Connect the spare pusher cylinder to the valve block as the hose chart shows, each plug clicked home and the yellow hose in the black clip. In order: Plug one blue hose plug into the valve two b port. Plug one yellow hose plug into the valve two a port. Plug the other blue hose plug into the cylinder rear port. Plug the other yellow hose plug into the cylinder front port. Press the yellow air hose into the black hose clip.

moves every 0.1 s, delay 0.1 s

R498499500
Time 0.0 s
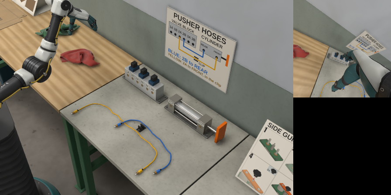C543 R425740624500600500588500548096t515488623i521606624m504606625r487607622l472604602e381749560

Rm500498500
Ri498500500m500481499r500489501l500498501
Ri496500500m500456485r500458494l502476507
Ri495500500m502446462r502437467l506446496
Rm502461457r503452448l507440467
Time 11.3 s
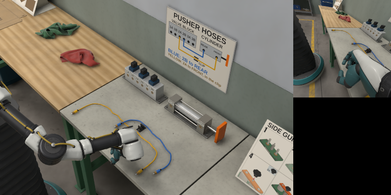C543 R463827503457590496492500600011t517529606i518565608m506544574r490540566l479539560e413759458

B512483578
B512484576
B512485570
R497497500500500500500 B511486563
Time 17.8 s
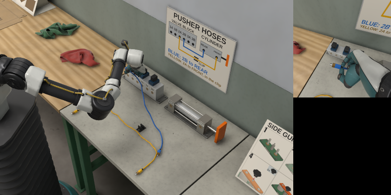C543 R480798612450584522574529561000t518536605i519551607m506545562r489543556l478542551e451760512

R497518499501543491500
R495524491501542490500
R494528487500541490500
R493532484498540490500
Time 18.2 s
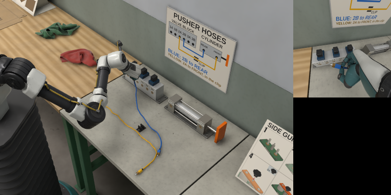C543 R481805614480587544598518508000t518536605i519551607m506545562r489543556l478542551e438779516

R492534484495539491500
R491534486493535493500
R493533491491532496500
R497532498491528499500
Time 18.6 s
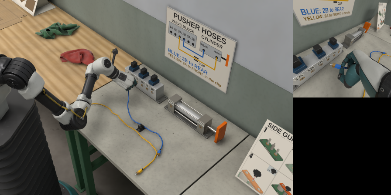C543 R480818608515590542589506455000t518536605i519551607m506545562r489543556l478542551e416795529

R501529505492524501500
R505523509494517502500t503523485i505477481
R508515511497510502500t503524484i506477480
R508508509499505501500t504525483i506476479
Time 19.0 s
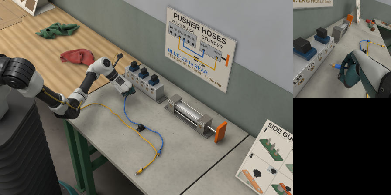C543 R481830609526593525569500428000t518536605i519551608m506545562r489543556l478542551e409794547

R505504506
R502501503t503523485i506477481r500500499
Rt503520488i505480485m500501499r500501498l500501499
Rt502516492i504484489m500501498l500501498
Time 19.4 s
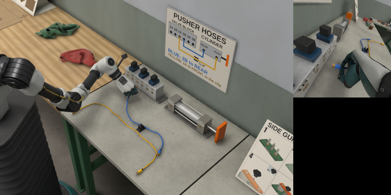C543 R484833612526594523566500425000t518536605i519551608m506545562r490543556l478542551e410791553

R499498499t501512494i503487491m500500499
Rl501500500
Rm500500501r500500501
hold
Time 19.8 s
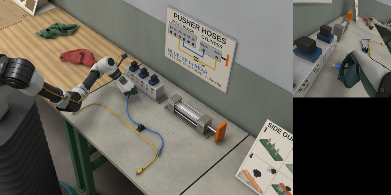C543 R484833612526594523566500425000t518535606i519551608m507545561r490544554l478543550e410791553

hold
hold
hold
R499498499
R500498499
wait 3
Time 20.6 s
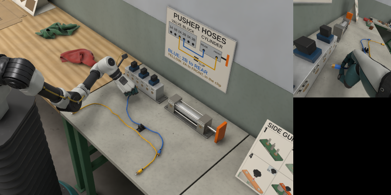C543 R484833612526594523566500425000t518535606i519551608m506546562r490544555l478543550e410791553

R499499499500510500500
R501500499500519500500
R502499501500515500500
R502499502
